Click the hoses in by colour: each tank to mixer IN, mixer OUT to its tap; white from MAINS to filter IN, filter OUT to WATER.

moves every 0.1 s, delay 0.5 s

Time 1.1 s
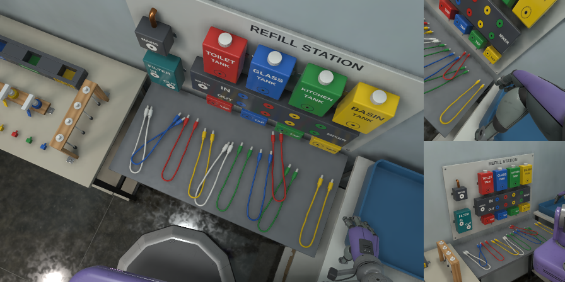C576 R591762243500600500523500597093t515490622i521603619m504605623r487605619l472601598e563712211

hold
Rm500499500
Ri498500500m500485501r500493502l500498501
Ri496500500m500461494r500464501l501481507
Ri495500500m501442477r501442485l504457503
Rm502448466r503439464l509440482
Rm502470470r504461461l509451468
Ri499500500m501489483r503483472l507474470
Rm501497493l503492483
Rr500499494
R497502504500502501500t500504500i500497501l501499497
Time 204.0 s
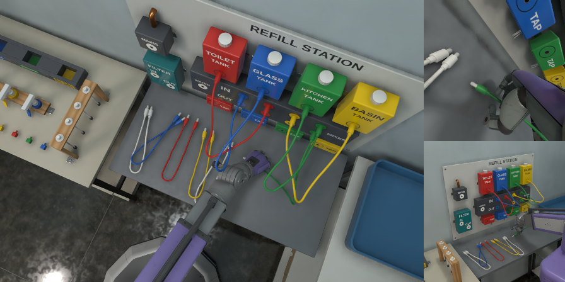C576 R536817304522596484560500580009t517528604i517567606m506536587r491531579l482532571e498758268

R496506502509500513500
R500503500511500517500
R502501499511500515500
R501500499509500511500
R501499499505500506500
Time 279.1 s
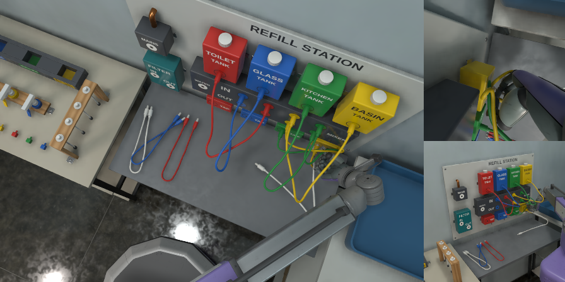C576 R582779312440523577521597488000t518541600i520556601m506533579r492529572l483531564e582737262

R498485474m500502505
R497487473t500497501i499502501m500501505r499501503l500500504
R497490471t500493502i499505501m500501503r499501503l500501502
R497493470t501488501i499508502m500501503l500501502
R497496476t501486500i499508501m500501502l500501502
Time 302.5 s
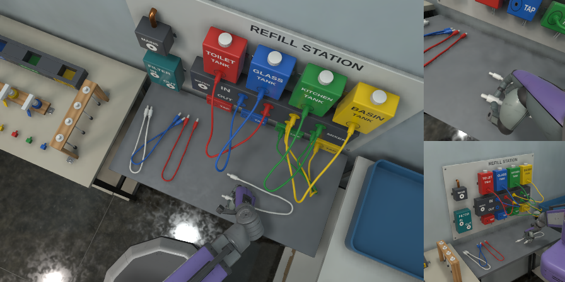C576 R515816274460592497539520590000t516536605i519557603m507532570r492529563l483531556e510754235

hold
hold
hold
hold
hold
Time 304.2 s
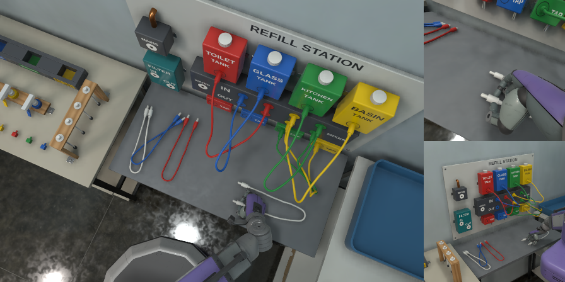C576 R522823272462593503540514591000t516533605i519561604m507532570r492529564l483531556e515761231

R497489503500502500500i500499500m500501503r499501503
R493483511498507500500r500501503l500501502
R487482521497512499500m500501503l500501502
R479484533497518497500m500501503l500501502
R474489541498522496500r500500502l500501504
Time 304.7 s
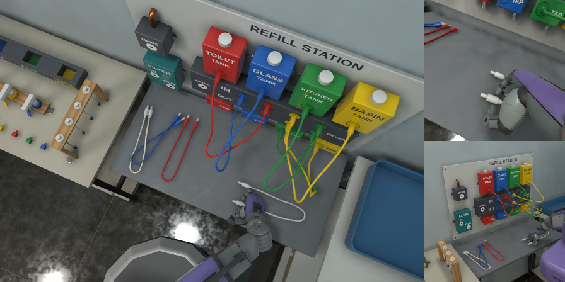C576 R522822272462593503540514591007t517529604i518567605m507533580r491531574l482531565e515760231

R472492544500523497500m499501502r500500501
R472494542502522499500m499501502l500500502
R472496539503520500500m500502502l500500501
R473497537504519501500
R474498536504519501500
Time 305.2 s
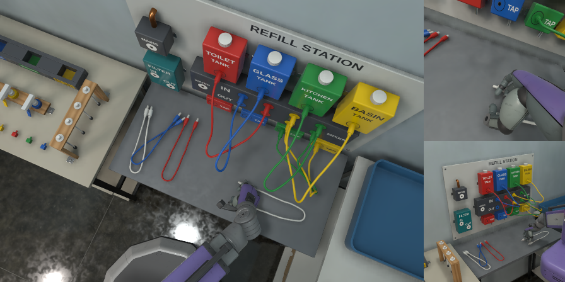C576 R514815284467594507560516578006t517529604i518566605m507534585r491532577l482532568e501753241

R475499536505519502500
R475499538505519503500
R475499540506520503500
R475499544507522503500
R474498547507525503500
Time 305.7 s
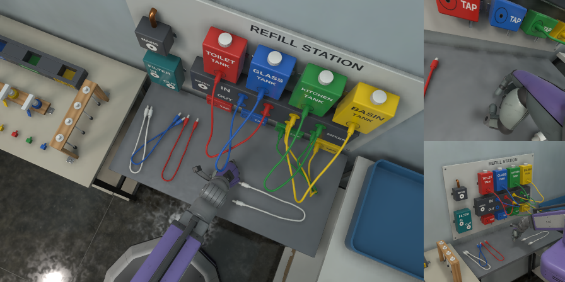C576 R501813305472594521584513553007t517529604i518566605m507536587r491532578l482532570e482752257

R472498551508527504500
R473499550509527503500
R477504542509523502500
R483507530507517502500
R491509515504509501500
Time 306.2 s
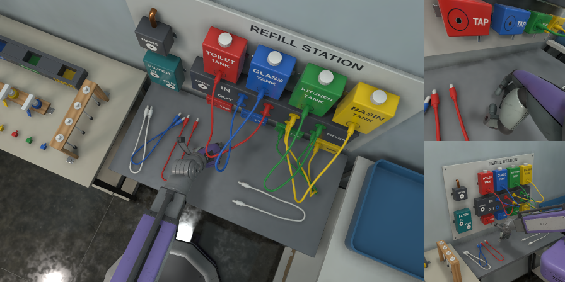C576 R488813327479590539597513521007t517529604i518566605m507536587r491532578l482532570e466755276

R497507505
hold
R500501499
hold
hold
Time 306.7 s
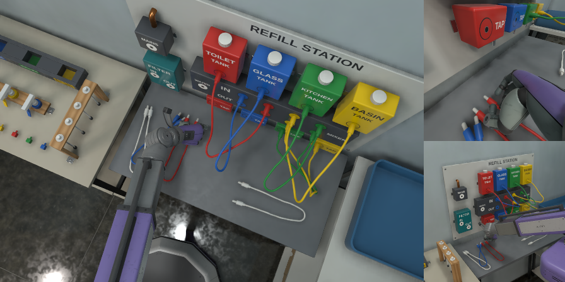C576 R478815346493584554598515489007t517529604i518566605m507536587r491532578l482532570e451760296

hold
hold
R501499499
R501498498
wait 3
R503503499
R506508499499500501500
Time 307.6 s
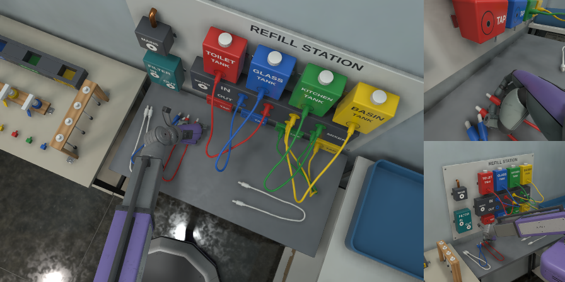C576 R478816346493584554598516489007t517529604i518566605m507536587r491532578l482532570e451761296

R507514498
R506517498499501501500
R503514499
R501509500
R500504499
hold
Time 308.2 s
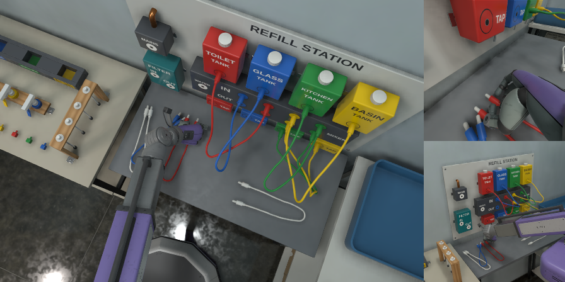C576 R479818346492584554598516489007t517529604i518566605m507536587r491532578l482532570e453763296

Rt500500501
Ri499502501
R500503500500500500500
hold
Rt500502500i500499501
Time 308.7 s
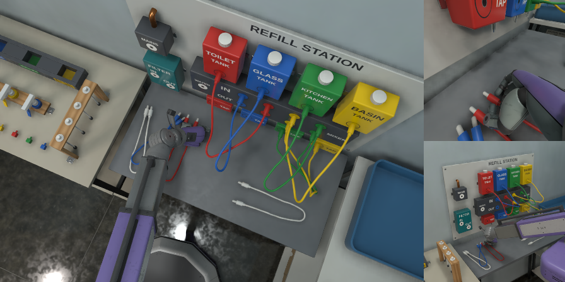C576 R480823345492584553598516488007t517529604i518565604m507536587r491531578l482532570e453766297

Rt499505500i500496500
hold
Ri501496500
Rt500504499i501496499
Ri501495499
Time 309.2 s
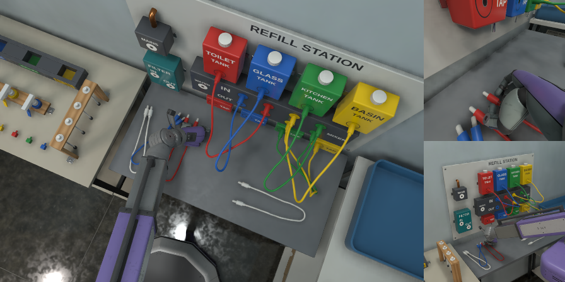C576 R480823345492584553598516488006t518529604i518565604m507536587r491531578l482532570e453766297

Rt501505497i501494497m500499499r500500499
Rt501516491i503484490m500498496r500499496l501500497
Rt503526482i505477480l501499496
R499502500t504527481i506477479m500498496r500499496l502499496
R499501500t504528479i506477479m500498496r500499496l502500496
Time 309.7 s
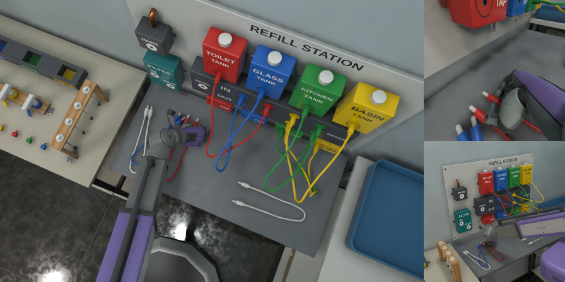C576 R480823345492585553598516489000t518533604i519560604m507537587r491531578l482532570e453766297

R500497500m500498496r500499496l502500496
R502491499500500500500m500499496r500499496l501499496
R508482497497501497500m500499496r500499496l500499496
R516474493493503494500t504523482i505479483m500499496r500499496l500499496
R528469489490506492500t503519486i504482487m500499496r500499496l500500496
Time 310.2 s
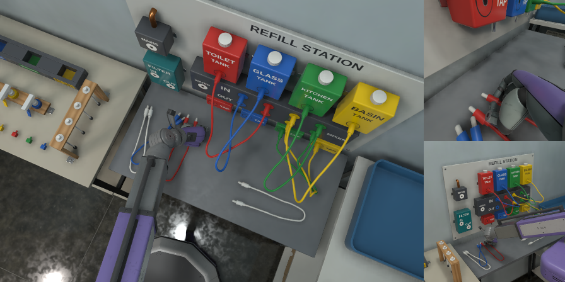C576 R480823345492585553598516488000t517535604i519557603m507534583r491530575l483531566e453766297

R538467485488509491500t503516489i504485489m500499496r500499496
R545466482490512491500t503518486i504482486m500499496r500500496
R548466481492513491500t504521484i505480484m500500496r500500496l500501499
R547466481495513488500t504523481i506478481
R544467483496512483500t504526479i506477479m500501498r500500497
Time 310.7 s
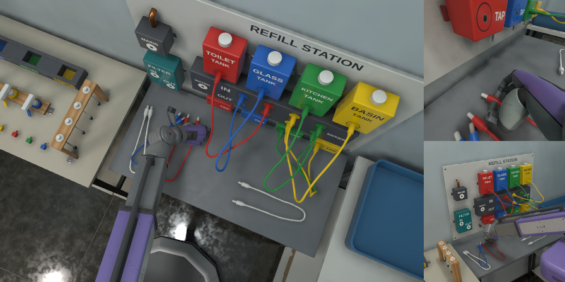C576 R484816343498588547598510485000t517536605i519557604m507532577r491529569l483530559e455759298

R537469485495509477500t504527477i506476477m500501498
R531471488493507472500
R525474490492504470500l501500501
R521476491490502469500
R518478491489501470500
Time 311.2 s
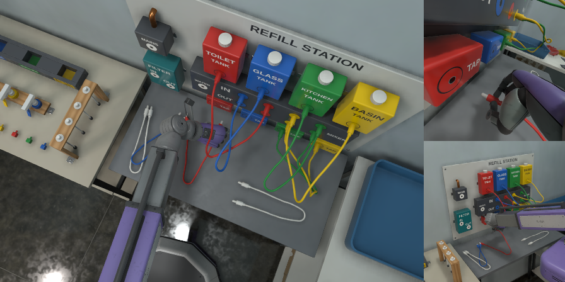C576 R507799334521592533593491466000t517536605i519557604m507532571r492528565l483531556e465748301

R516479492488500470500
R515479492487500470500
R514479492486500470500
R512480493486500471500
R511479494486500471500
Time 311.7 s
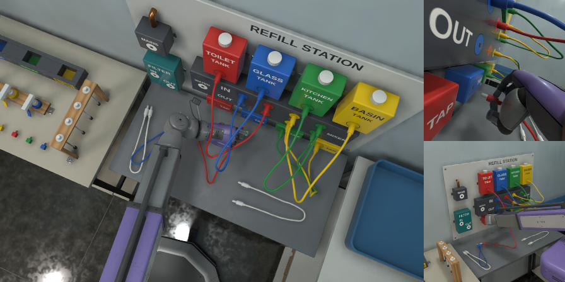C576 R523785328563575517575445463000t517536605i519558604m507533570r492528564l483531556e464756303

R509480495486500471500
R508480495487501471500
R507481495487501472500
R507483497488501474500
R507488503490500479500
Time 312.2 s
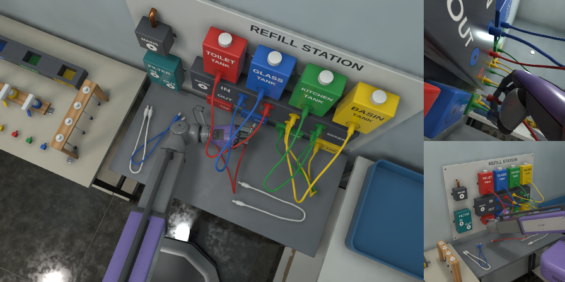C576 R530773324592538504539410481000t517536605i519558604m507533570r492528564l483531556e469770302

R508492508493500485500
R507496510
R505498508499500497500t505524479i506477479
R502499505t504521483i505480483m500499499r500500497l500500499
R501499501t503517487i503484487m500499498
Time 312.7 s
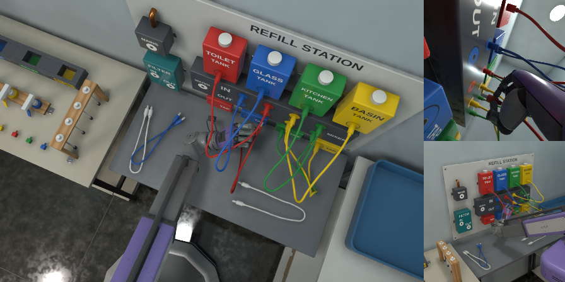C576 R535762323600491499491401504000t517536605i519558604m507533570r492528564l483531556e480781298

Rt502513491i503487491m500499499
Rl500500501
Rm500501501r500501499
hold
hold
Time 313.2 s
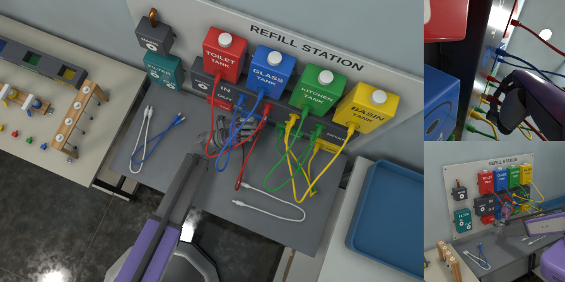C576 R537761326599483499483402507000t517536605i519558604m507532569r492528564l483531555e484783301

R500500500499499501500
R500501501498497502500
R499501501496495502500
R499502502494494502500
R499501503495495502500t502513491l501500502
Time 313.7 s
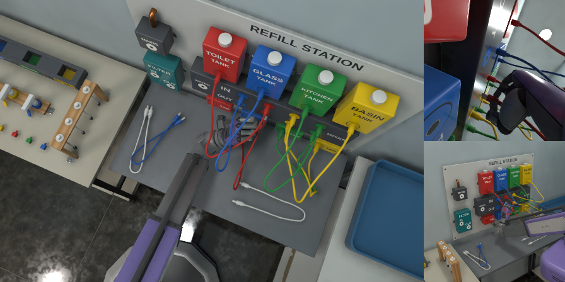C576 R537761326599483499484402507000t517536605i519558604m507532569r492529563l483531555e484783301

R501501504497496502500
R502500505
R503499506
R503499507
R503499507t502514490i503486490r500500499
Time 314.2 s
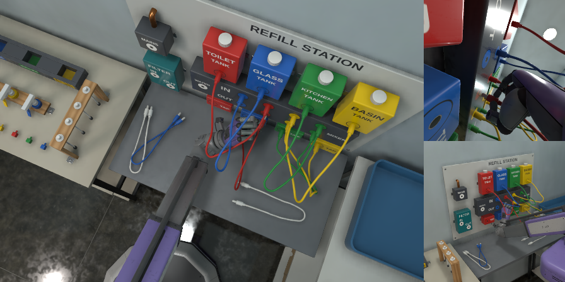C576 R536762328599487507486402512000t517536605i519558604m507532569r492529563l483531555e483782297

R504500506t503517488i504483487
R504500505t504520486i505481485
R503500503t504522484i505479483
Rt505524481i506477480
Rt505527478i506476477
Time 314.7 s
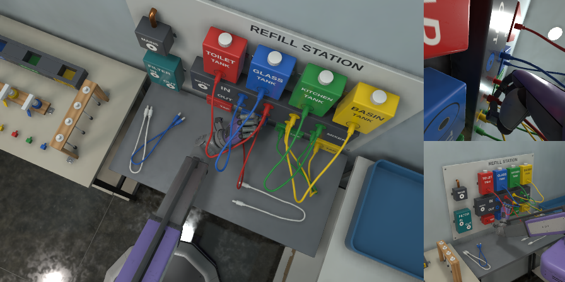C576 R537762331599488509487402513000t517536605i519558604m507532569r492529563l483531556e484782299

hold
hold
Rt503515490i503486490
Rt500499500i499500500r499500500l500500499
Ri500501500r500500499l500500499
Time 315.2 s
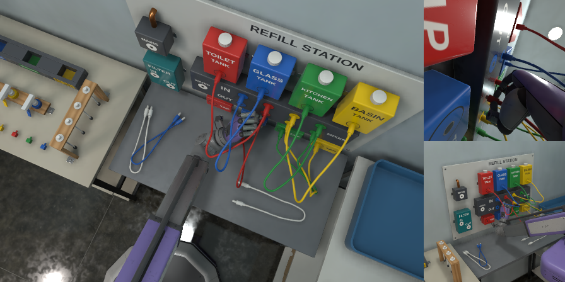C576 R537762332599488510487402513000t516536605i519558604m507532569r492529564l483531556e484782299

Rr501500500l500500501
Rt500499500i500501500r501500500l500500501
Rt501498500
Rt500494501i499505501m500500501r499500501l500500501
Rt501493500i499507502m500500503r499499505l500499505
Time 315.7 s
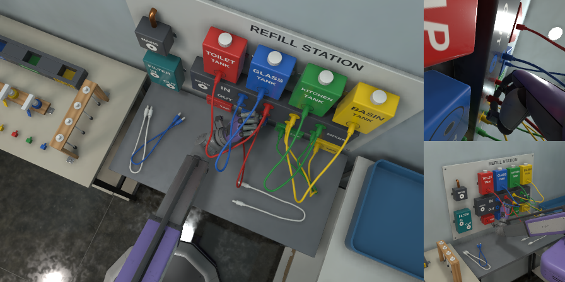C576 R538762332599488510487402513000t516535605i519559604m507532569r492529564l483531555e484782300

Rt501497499i499507501m500502511r499501510l500500509
Rt501500499i500502501m500502509l500501510
Ri500499500m499502509
R500499498502500499500m499502508r500501503l500501504
R500499496503501499500m500501503r499501503
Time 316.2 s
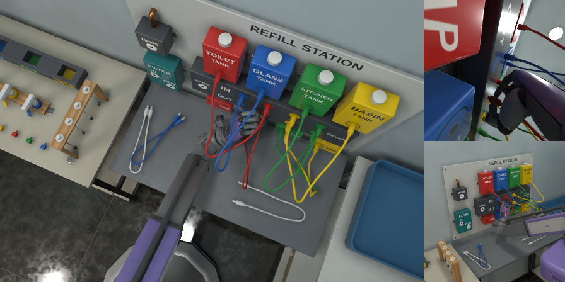C576 R538762332599488510487402513003t517530605i518563605m507532570r492529565l483531557e485782300

R501499495504501498500m500501503l500501502
R501498494504500498500m500501503r500501502l500501502
R501499495504500498500r500501501l500501502
hold
Rt500501500
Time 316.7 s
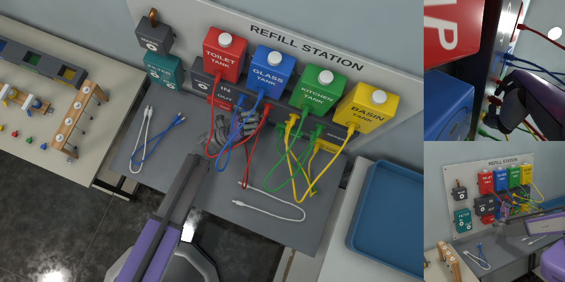C576 R538762332599487509486402511005t518530604i518565605m506535584r492530576l482532567e485782300

Rl500500501
hold
Rl500500501
Rt500501499i500498499
Rt500505500i501495499
